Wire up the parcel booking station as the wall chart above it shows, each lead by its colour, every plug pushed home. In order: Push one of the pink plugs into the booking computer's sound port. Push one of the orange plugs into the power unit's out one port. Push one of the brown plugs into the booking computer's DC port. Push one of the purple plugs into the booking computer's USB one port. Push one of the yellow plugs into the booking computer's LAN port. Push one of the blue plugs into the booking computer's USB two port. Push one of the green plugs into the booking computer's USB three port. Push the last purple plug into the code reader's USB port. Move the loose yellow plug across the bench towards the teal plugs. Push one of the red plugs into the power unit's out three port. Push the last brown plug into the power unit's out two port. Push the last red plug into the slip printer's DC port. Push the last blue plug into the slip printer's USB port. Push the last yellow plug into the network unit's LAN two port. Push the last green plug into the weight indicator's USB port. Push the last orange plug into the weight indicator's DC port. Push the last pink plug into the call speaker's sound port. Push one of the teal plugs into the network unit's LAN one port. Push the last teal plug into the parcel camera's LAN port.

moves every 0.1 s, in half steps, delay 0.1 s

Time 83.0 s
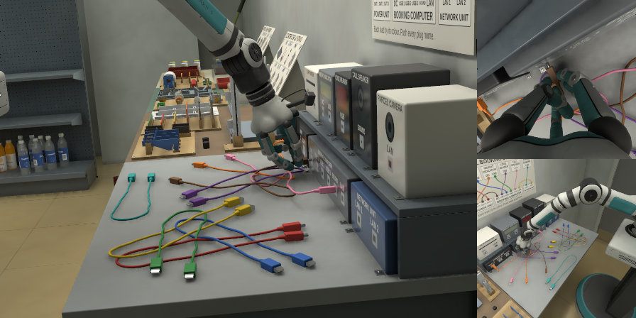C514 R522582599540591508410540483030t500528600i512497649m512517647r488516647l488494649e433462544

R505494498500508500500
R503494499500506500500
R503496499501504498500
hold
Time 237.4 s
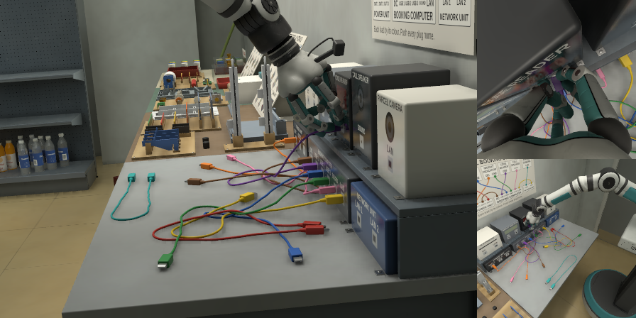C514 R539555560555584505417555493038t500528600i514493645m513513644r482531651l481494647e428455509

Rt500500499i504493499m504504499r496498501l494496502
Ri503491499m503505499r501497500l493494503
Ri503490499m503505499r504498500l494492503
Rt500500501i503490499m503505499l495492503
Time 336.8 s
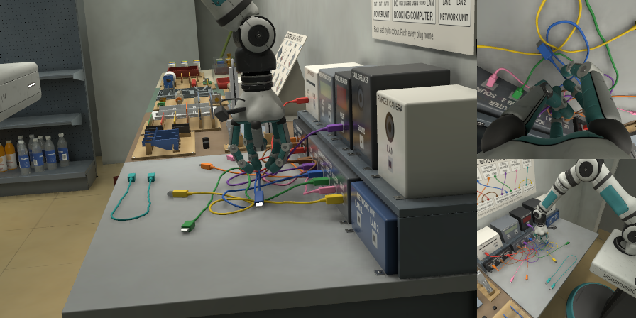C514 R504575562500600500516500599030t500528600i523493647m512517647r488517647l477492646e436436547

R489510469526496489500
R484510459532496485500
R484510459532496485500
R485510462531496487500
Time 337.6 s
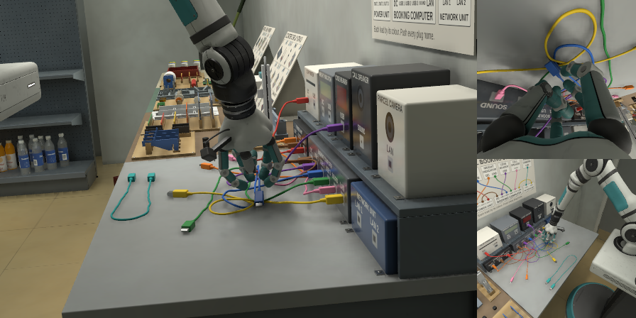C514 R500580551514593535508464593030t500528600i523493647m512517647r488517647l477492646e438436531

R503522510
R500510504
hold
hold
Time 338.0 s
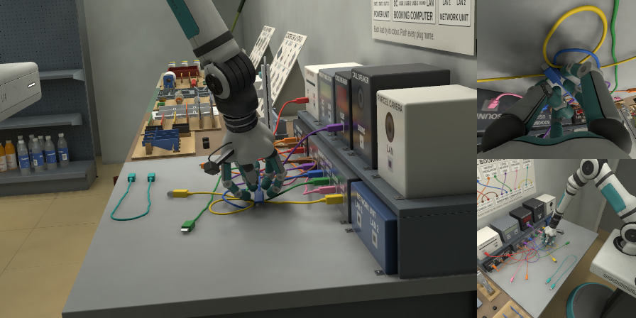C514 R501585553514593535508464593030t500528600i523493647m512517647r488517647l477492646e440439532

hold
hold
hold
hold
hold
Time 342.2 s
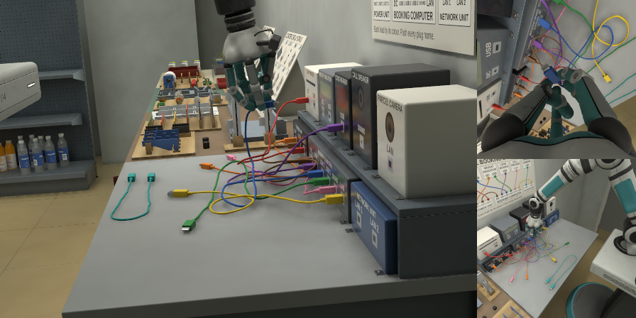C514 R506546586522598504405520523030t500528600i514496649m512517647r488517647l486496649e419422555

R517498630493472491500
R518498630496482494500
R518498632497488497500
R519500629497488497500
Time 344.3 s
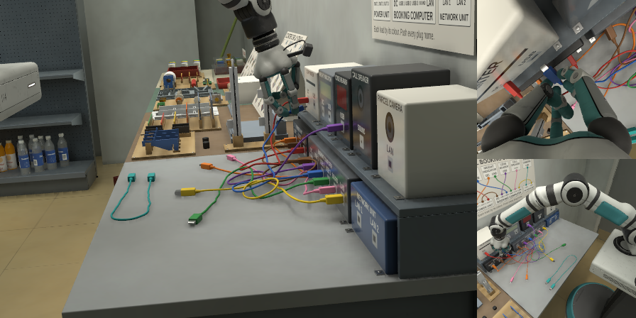C514 R525559633530595500405530499030t500528600i515495649m512517647r488517647l486496649e433452579

hold
hold
hold
hold
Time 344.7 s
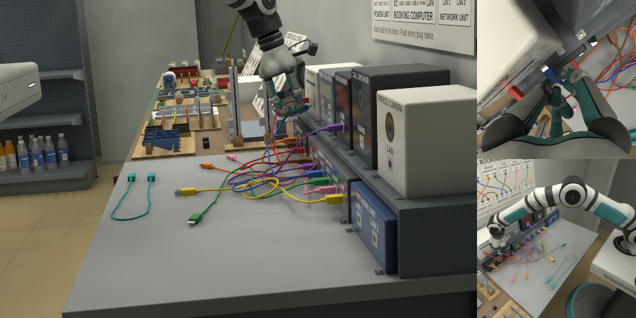C514 R526559633531595500405531499030t500528600i515495649m512517647r488517647l486496649e433452579

R499498497
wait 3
R503498499
R507498499
R511498500
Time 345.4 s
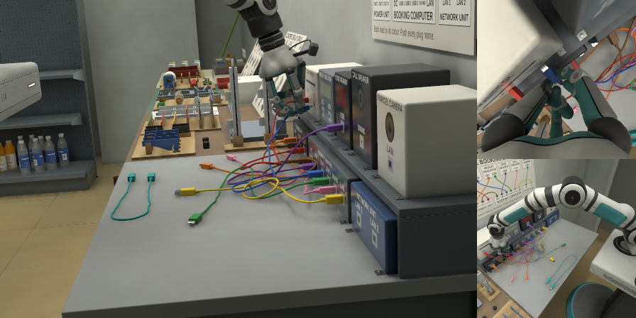C514 R527559633531595500405531499030t500528600i515495649m512517647r488517647l486496649e434453579

R511496500501498498500
R507492499500498494500
R503488497501498487500
R501484498500496483500
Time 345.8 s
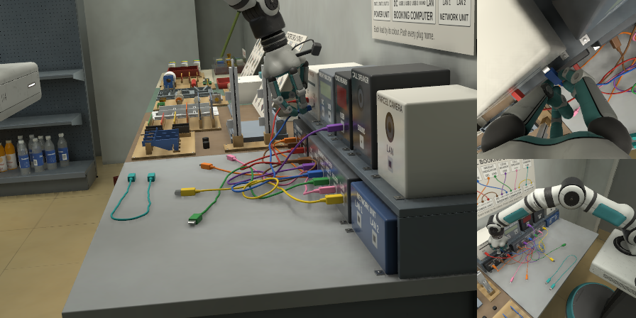C514 R529558634534594501406534498030t500528600i515498648m512517647r488517647l486499648e433453579

R501482498501494481500
R501486498
hold
hold
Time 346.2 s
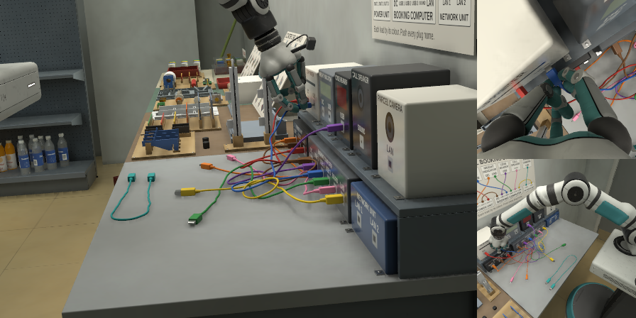C514 R529556634542591502409542496030t500528600i515497648m512517647r488517647l486498648e431449579

hold
R499496497501500498500
hold
hold
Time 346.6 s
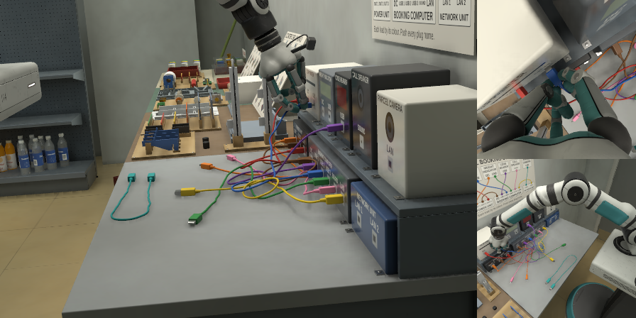C514 R529556634542591502409542496030t500528600i515497648m512517647r488517647l486498648e431449579

hold
hold
hold
hold
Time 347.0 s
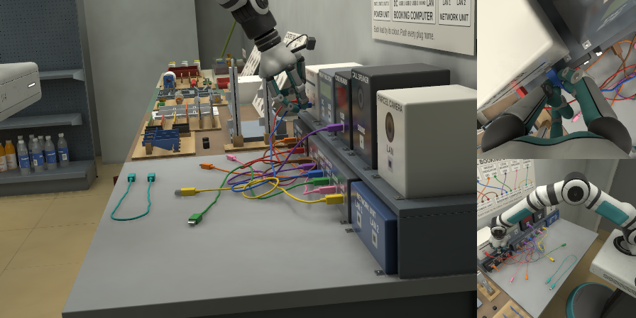C514 R529556634542591502409542496030t500528600i515497648m512517647r488517647l486498649e431449579

hold
hold
hold
hold
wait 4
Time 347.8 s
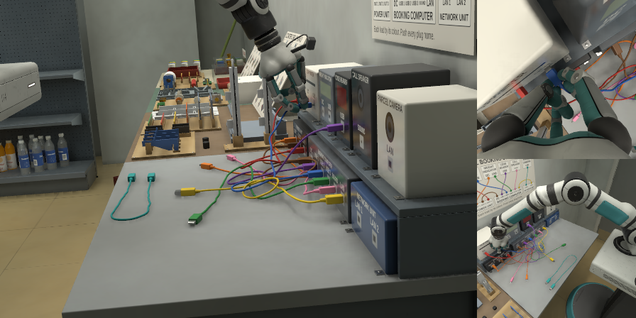C514 R529556634542591502409542496030t500528600i514497648m512517647r488517647l487498648e431449579

hold
hold
hold
hold
hold
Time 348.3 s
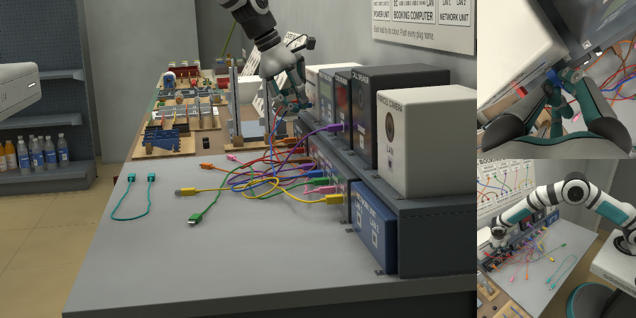C514 R529556634542591502409542496030t500528600i514497648m512517647r488517647l487497648e431449579

hold
hold
hold
hold
hold
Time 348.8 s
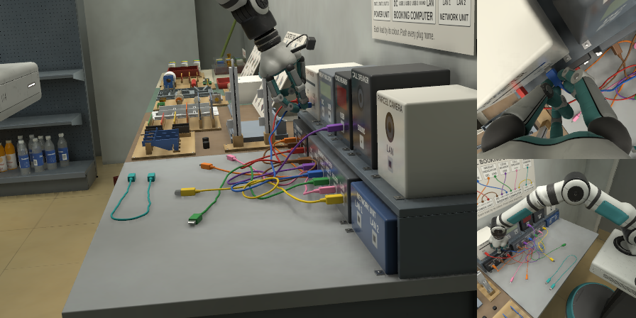C514 R529556634542591502409542496030t500528600i514497648m512517647r488517647l487497648e431449579

hold
hold
hold
hold
hold
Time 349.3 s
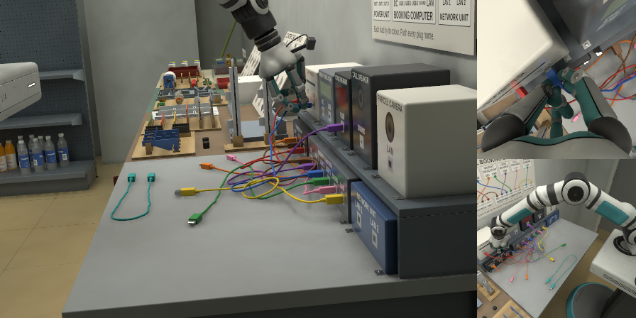C514 R529556634542591502409542496030t500528600i514497648m512517647r488517647l487497648e431449579

hold
hold
hold
hold
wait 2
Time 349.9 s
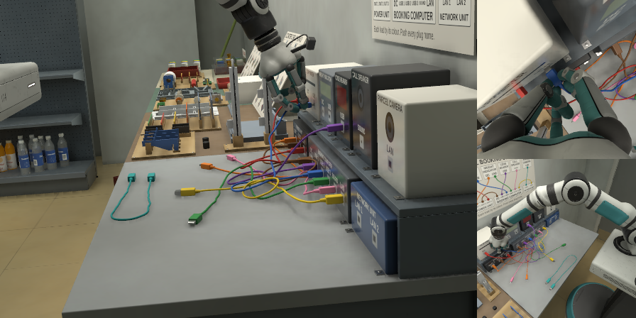C514 R529556634542591502409542496030t500528600i514497648m512517647r488517647l487497648e431449579

hold
hold
hold
hold
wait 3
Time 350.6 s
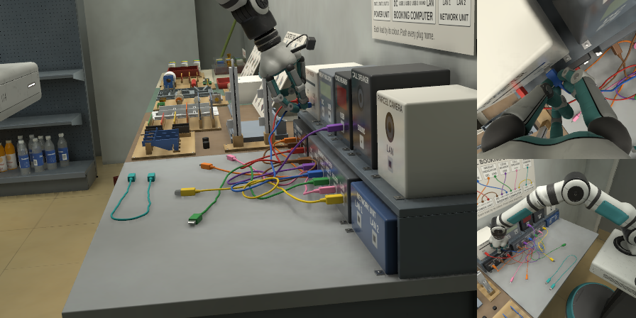C514 R529556634542591502409542496030t500528600i514497648m512517647r488517647l488497648e431449579

hold
Ri495498497m500499499l499499499
Ri494497496l497498500
Ri492496496l496497500
Ri491496496l499497499
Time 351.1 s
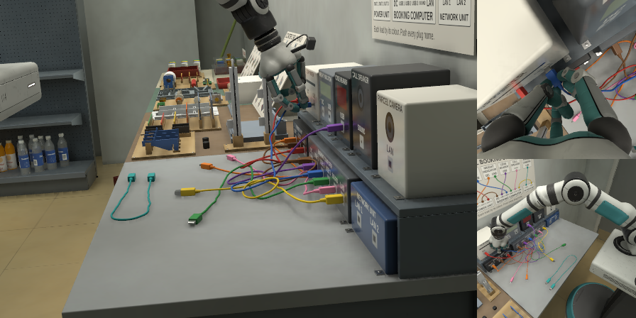C514 R529556634542591502409542496030t500528600i512496646m512516646r488517647l484496648e431449579

Ri491497496l504498497
Ri492500497r501498499l510499495
hold
Ri501504501m496495500r504495500
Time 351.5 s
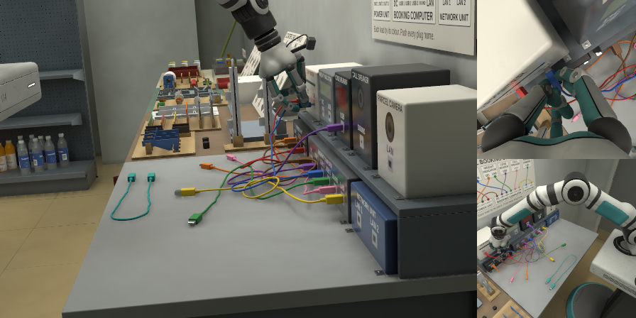C514 R529556634542591502409542496030t500528600i512494647m512516646r488517647l483494648e431449579

Ri501506500
Ri499507499r503496500
Ri495507497m496495500r501496499
Ri491504496m495494499
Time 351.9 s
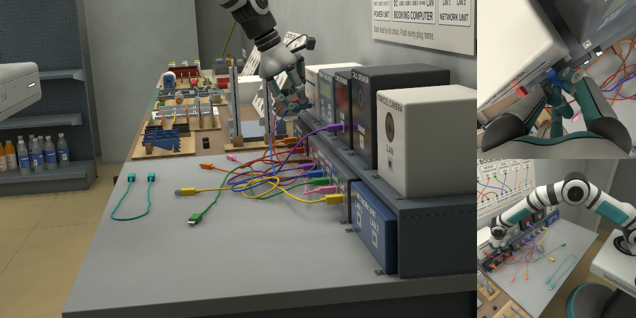C514 R529556634542591502409542495027t500528600i515499648m511515649r490515648l485494647e431449579

Ri488500494m494493497l506501497
hold
hold
Ri497496499
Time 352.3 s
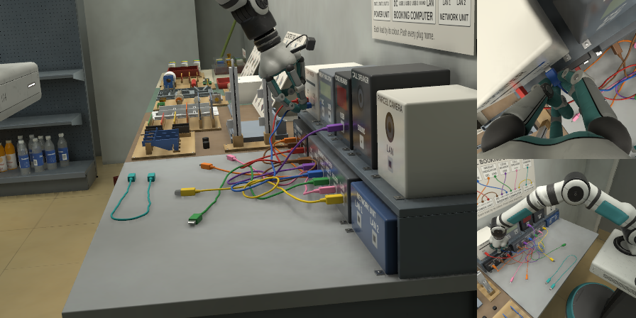C514 R529556634542591502409542496026t500528600i513498647m509514649r488514648l484493647e431449579

Ri496495497
Ri496493497
Ri494493496m496495497
Ri491495496l508502496
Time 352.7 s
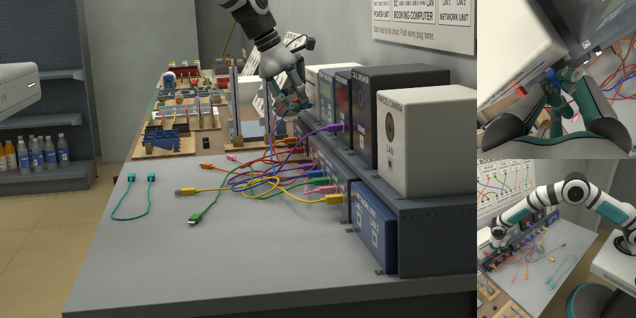C514 R529556634542591502409542496026t500528600i514493647m510513649r488514648l484493647e431449579

R503496499i491499497
R507494499
R509494499
R507494499
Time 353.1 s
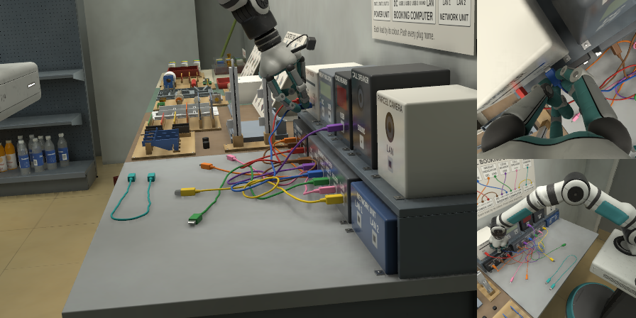C514 R529556633542591502409542496027t500528600i513493647m510514649r488515648l484494647e432449579

Ri498504499
Ri497507499
Ri496508498
Ri493508497
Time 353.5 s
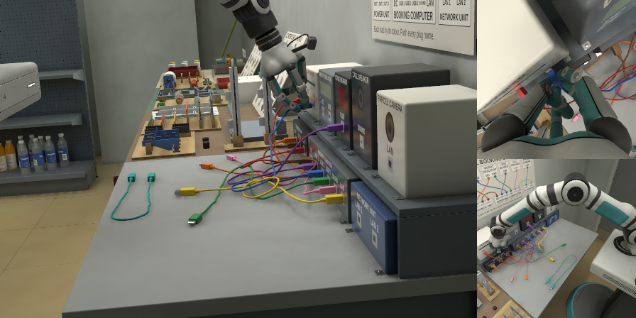C514 R529556634542591502409542495028t500528600i514498648m510515649r489516649l484495647e432449579

Ri491505495
Ri489501494m496492496r502495498l507499497
hold
hold
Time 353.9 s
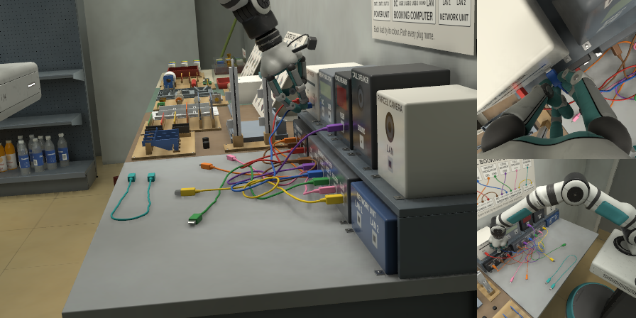C514 R529556633542591502409542495028t500528600i513499647m509515649r488516649l484495648e432449579

R505492498500496496500
R507488499501492492500
R512488498503494488500
R515488500502498486500
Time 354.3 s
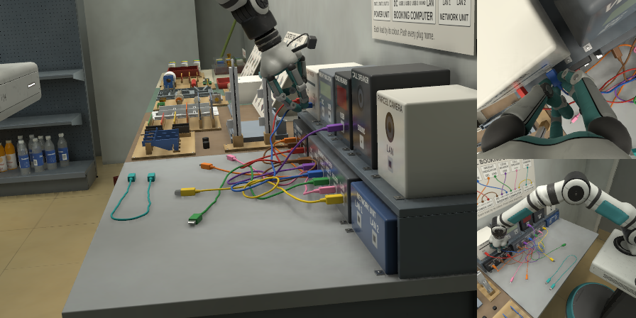C514 R530556633545589504411545492028t500528600i512499647m509516649r488516649l484494648e431448578

R517490500501500481500
R517490500503500482500i499496500
R513494501503500488500i499493500l503501499
Ri500491499m497488495r504491496l501502499
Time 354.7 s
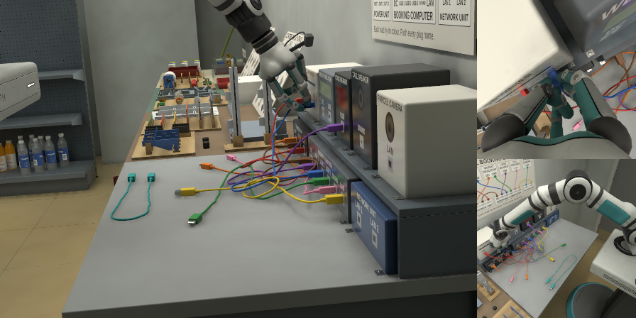C514 R531555633553585504415553493032t500528600i511496647m509519650r487519650l488493646e430446578

Ri500492499m497487495l499502500
Ri501499500l499502501
Ri507502500m504505500r496506500l494498500
Ri507503500m503505500r497505500
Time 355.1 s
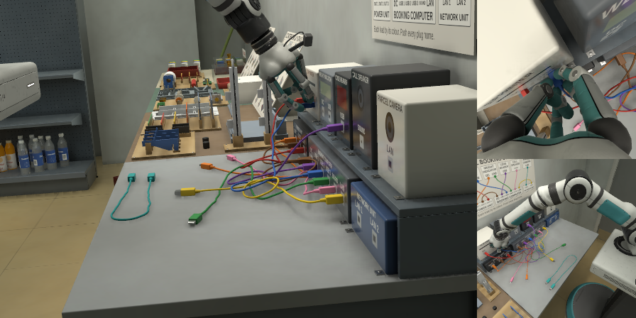C514 R532554634553585504416553493034t500528600i512492646m510520650r487521650l487494646e430447578

Ri507502500m504505500r496504500l495497500
Ri508500501m505504500r494504500l495498500
Ri506499501m505504500l494497500
Ri507498501m503503500r498501500l495496499
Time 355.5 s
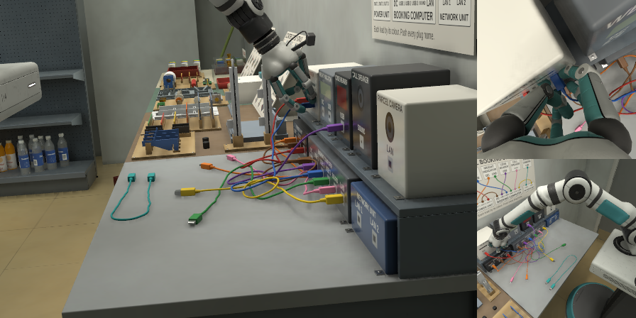C514 R533554634554584505416554493045t500528600i521494646m516527650r481527650l482493645e430447578

Ri508496501m499500500r502498500l495495499
Ri508496502m498498501l493494502
Ri507495502m498498500r503498500l492493503
Ri504495502l496495503
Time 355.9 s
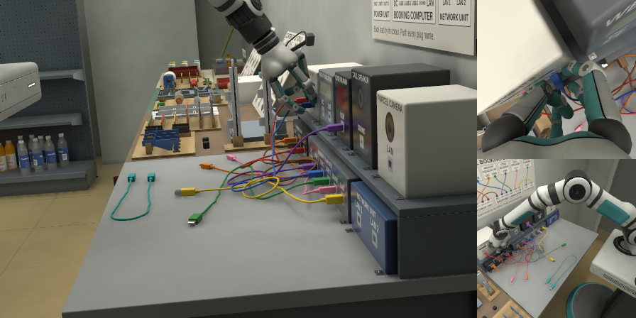C514 R533554634554584505416554493044t500528600i527492647m516527651r483525650l477490644e430447578

Ri499496502m499499500l500496502
Ri493497500l504498501
hold
R501496498
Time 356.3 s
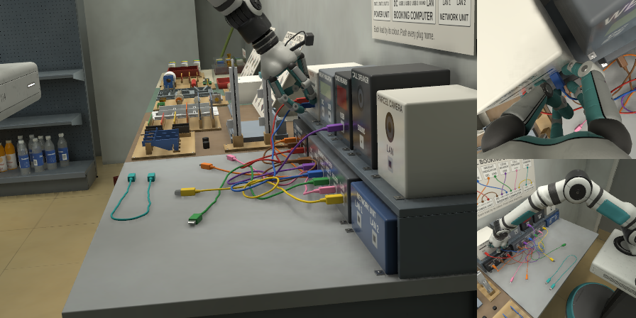C514 R533554634554584505416554493042t500528600i523492647m515526651r484525650l479491645e430447578

R488478497
R473458493503502499500i502500500l498500501
R455446484510514502500i503503500l497502501
R447448472517528507500t500500501i502503500m503502499r499501499
